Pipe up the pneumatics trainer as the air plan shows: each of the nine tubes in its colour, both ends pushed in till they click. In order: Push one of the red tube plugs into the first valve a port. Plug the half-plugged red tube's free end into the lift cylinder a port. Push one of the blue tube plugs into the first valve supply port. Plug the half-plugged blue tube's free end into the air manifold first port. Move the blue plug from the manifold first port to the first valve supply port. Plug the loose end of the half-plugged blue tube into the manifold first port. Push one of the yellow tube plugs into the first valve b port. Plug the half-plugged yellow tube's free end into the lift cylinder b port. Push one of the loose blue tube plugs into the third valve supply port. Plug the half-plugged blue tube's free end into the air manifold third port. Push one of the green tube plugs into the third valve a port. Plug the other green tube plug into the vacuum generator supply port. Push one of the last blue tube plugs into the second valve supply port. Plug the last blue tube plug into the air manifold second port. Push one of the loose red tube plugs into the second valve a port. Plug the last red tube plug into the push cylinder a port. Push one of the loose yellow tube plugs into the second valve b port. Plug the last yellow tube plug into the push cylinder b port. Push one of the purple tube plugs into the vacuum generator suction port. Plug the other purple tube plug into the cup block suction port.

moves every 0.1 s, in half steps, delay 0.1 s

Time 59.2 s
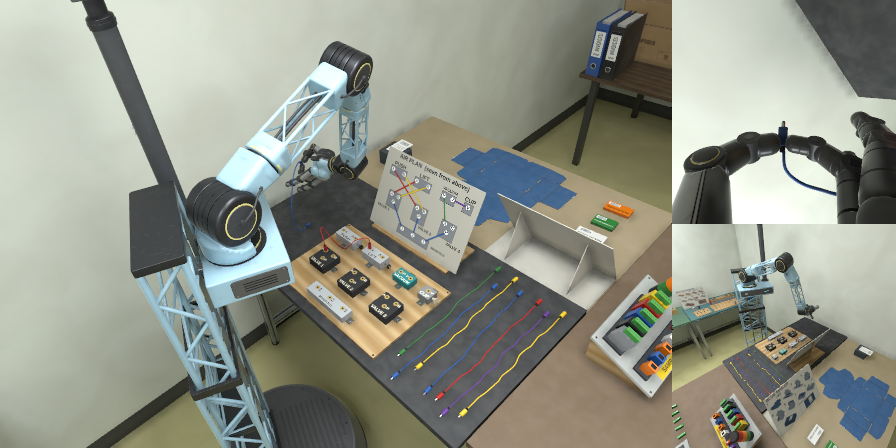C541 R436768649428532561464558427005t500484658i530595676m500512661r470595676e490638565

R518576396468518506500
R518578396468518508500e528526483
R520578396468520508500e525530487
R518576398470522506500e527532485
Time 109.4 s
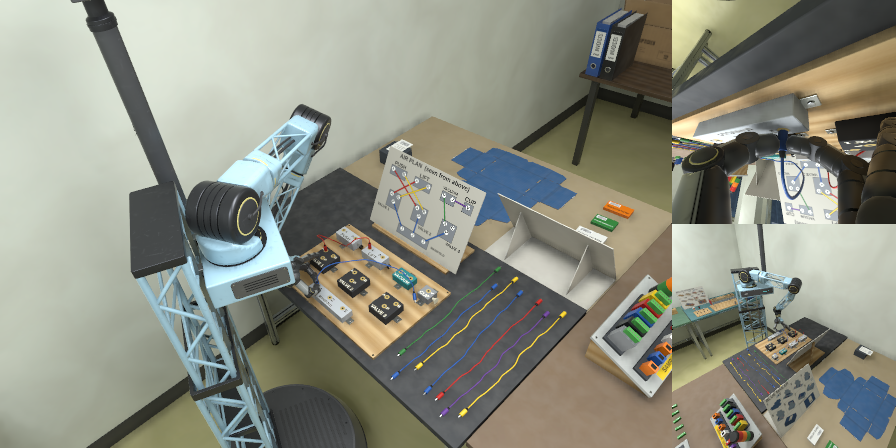C541 R444833554567573510485500599006t500483657i530621661m500512659r470622659e455693592

Rt500512494i500492506m500481489r500492506
Ri500492505r500492506
Ri500492505r500492506
Ri500492505r500492505
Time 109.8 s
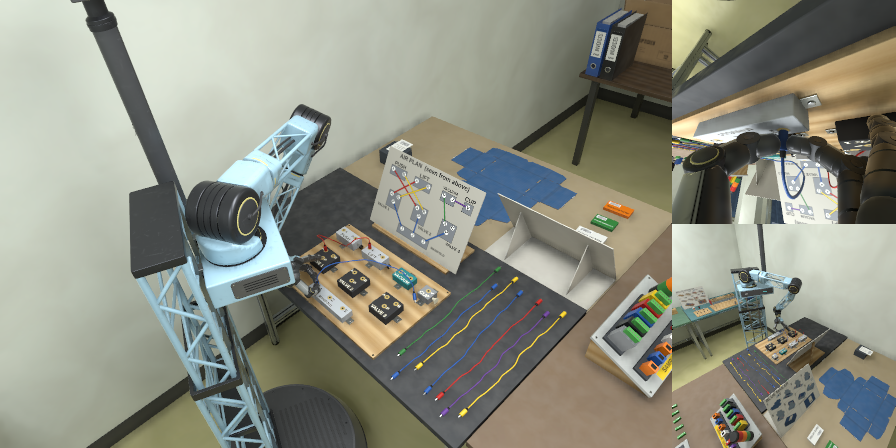C541 R444833554567573510485500599005t500484657i530610668m500513660r470613667e455693592

Rt500512493i500492505r500492505
Ri500492505r500492504
Ri500493504r500492504
hold
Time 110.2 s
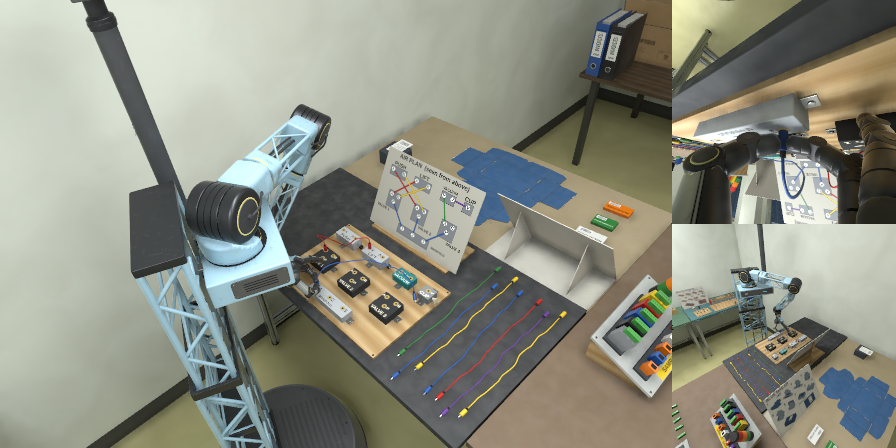C541 R444833554567573510485500599005t500484657i530601674m500513660r470603672e455693592

R500498500r500493503
hold
R500496500
hold
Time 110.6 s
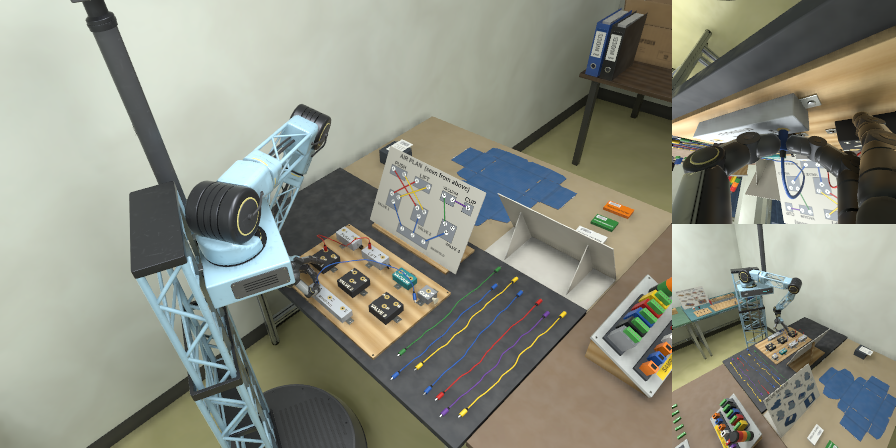C541 R444833554567573510485500599005t500484657i530598675m500512660r470595676e455693593

R500494500
hold
R500492500
hold
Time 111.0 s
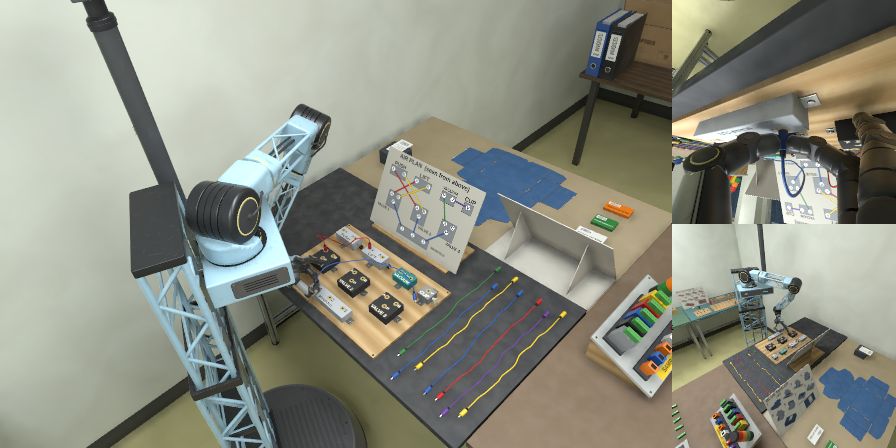C541 R444833554567573510485500599005t500484658i530598675m500512660r470595676e455693593

R500490500
hold
R500490500
R498492500
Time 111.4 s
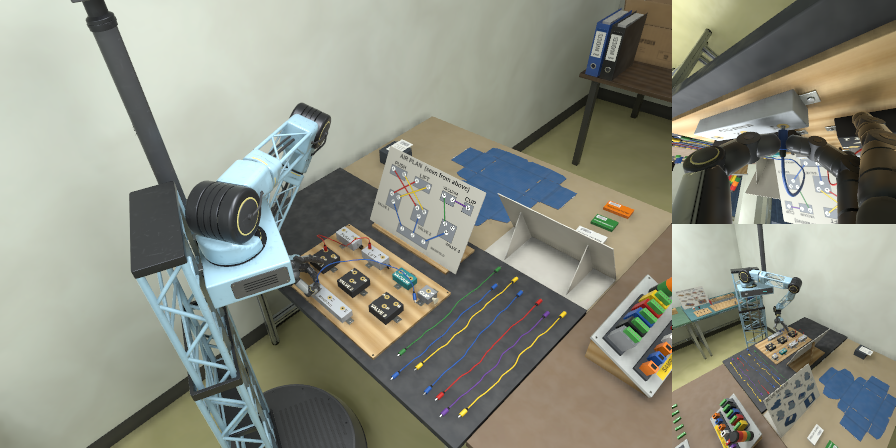C541 R444832554567573510485500599005t500484658i530598675m500512660r470595676e455692593

R498492500
R500492498
R500492498
R500492498
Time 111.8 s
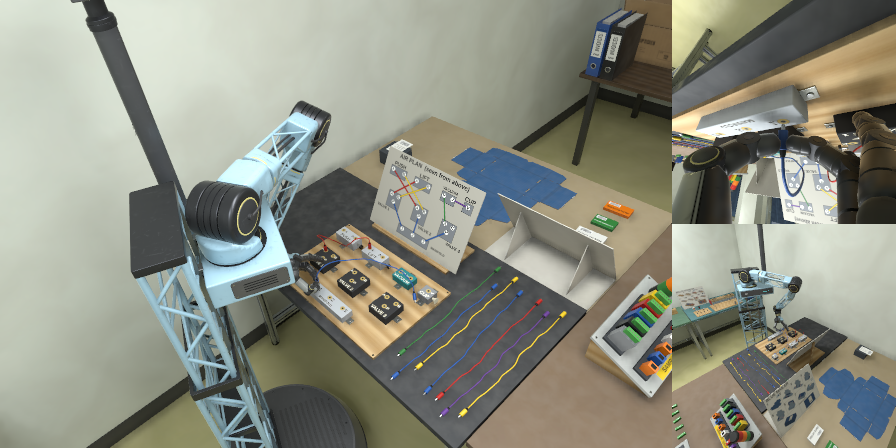C541 R444830554567573510485500599005t500484658i530598675m500512660r470595676e455690593

R500490500
R500492500
R500496500
hold
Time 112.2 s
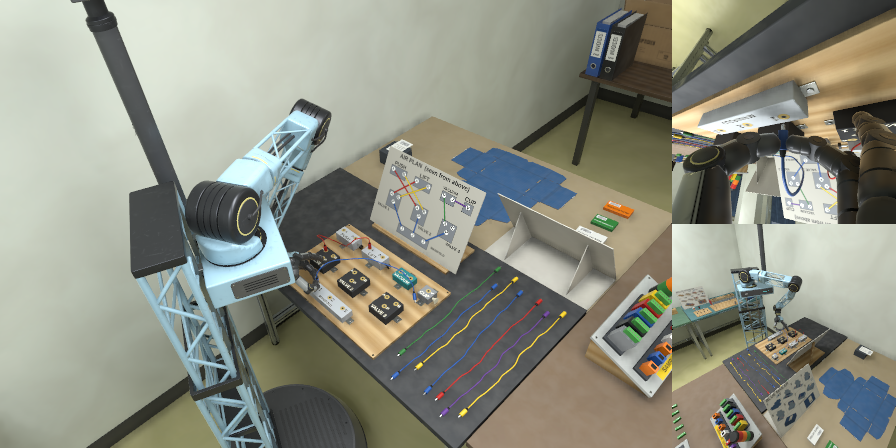C541 R444828554567573510485500599005t500484658i530598675m500512660r470595676e456689593

hold
R500490500
R500478500
R506460499498500498500
R515444497499500496500
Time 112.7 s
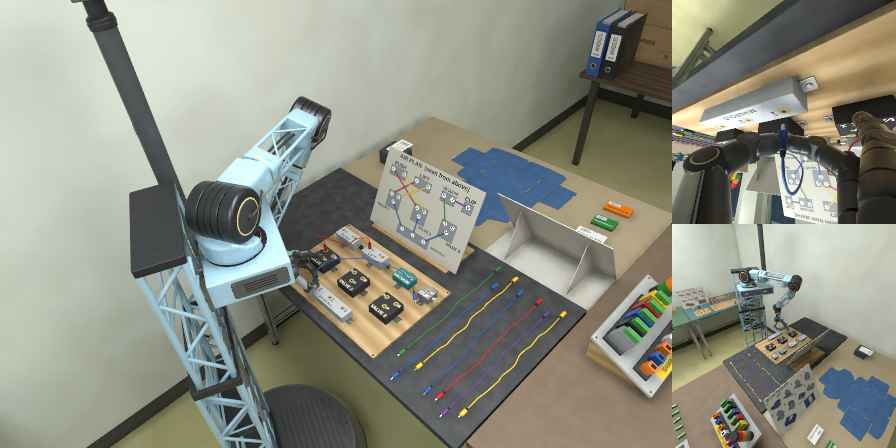C541 R444825554567573510485500599005t500484658i530598675m500512660r470595676e456687593

R538430493497500493500
R562422488498500491500
R580418485498504489500
R589416483497508485500
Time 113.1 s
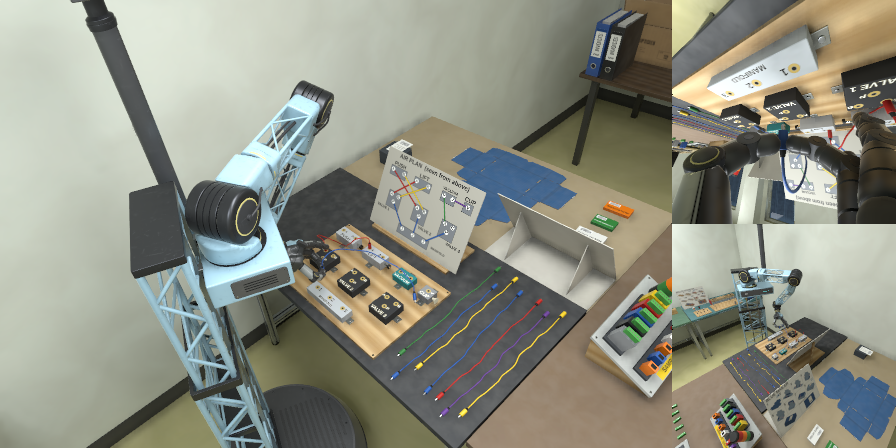C541 R454811552570570509485502599005t500484658i530598675m500512660r470595676e460674592

R593414483497510483500
R593416483498510481500e539418467
R595418484500512482500
R595420484500514480500
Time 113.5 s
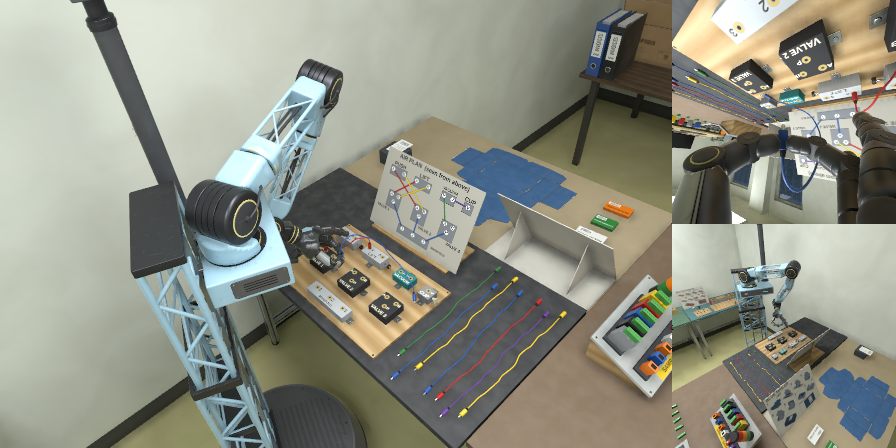C541 R473793549578562503492505600005t500484658i530598675m500512660r470595676e469655585

R595420482500516480500
R595422484500516478500
R597422482500516478500
R597422484499516475500
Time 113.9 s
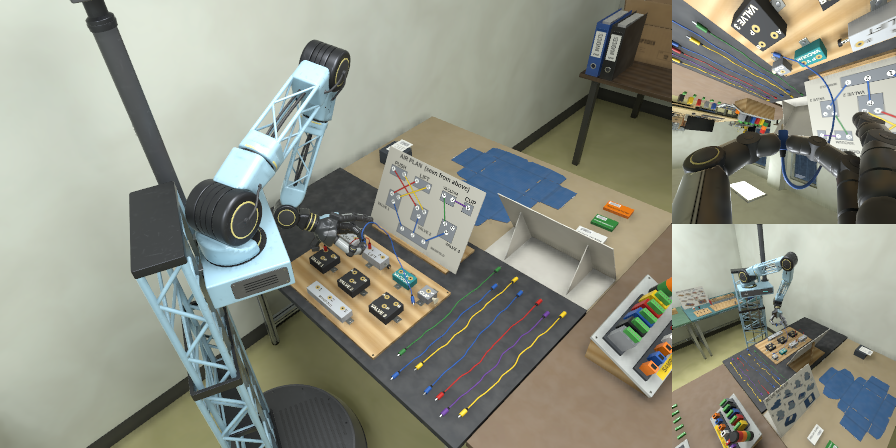C541 R493776545586551494504505600005t500484658i530598675m500512660r470595676e475638576

R594418486499516475500
R592416487501514474500
R587410490503514474500
R580406495501514474500
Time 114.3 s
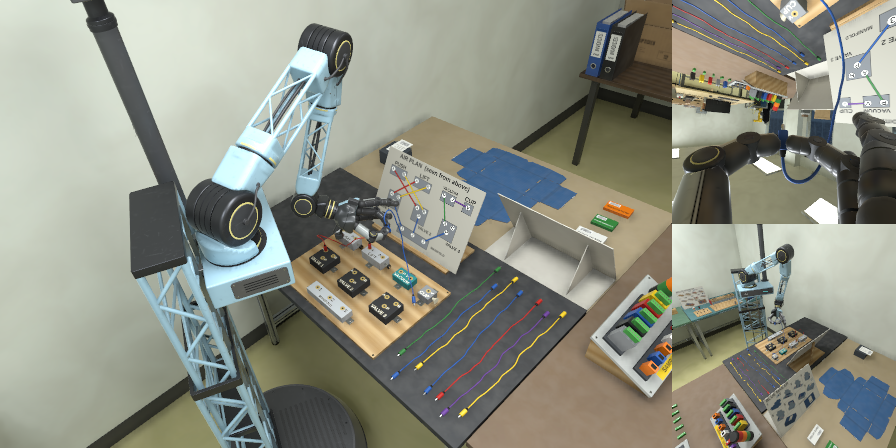C541 R515756542593534483517502599005t500484658i530598675m500512660r470595676e477621566

R568398505503512474500
R553392512505508474500e480434466
R528386524509502477500t500513493i500499500m500479487e468426465
R505384536508496479500e453424468
